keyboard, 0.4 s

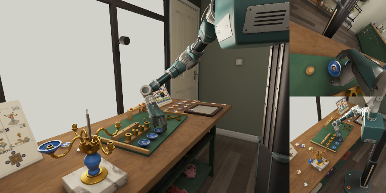R 66 350 855, -1 100 0, 48 0 -88, 73, tips 15 3 124, 24 91 125, 6 90 125, -10 40 66, -21 39 59. Base. Camera 399, -1 19 98, 100 4 0

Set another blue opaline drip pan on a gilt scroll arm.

> f7
